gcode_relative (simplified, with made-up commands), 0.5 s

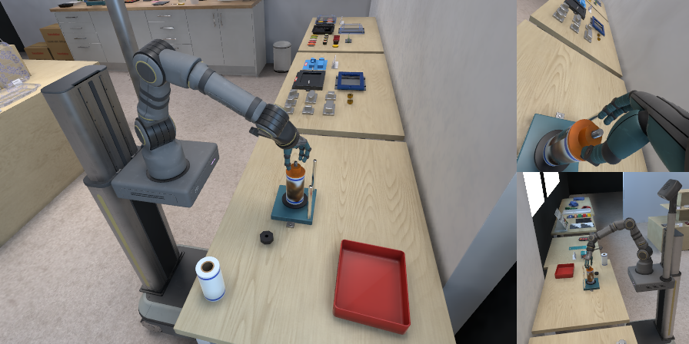R 503 -9 180, -1 0 -100, 53 85 0, 45, tips 13 10 105, 17 68 105, 3 68 105. Base. Camera 591 -702 708, -22 75 -63, 97 23 -6

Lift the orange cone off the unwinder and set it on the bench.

G91 G1 X-0.5 Y-0.1 Z-8.9 A0.0 B0.0 C0.0 S42.0
M100 (thumb) 0.0 2.8 0.0
M100 (index) 0.0 -2.9 0.0
M100 (middle) -0.3 -3.4 0.0
